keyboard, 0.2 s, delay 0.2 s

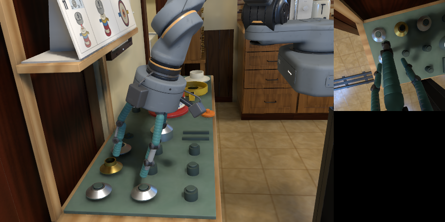R -84 341 578, -33 94 5, -36 -17 92, 80. Camera 434, -2 38 93, 100 6 0

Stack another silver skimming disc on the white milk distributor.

> a1 f8 s2
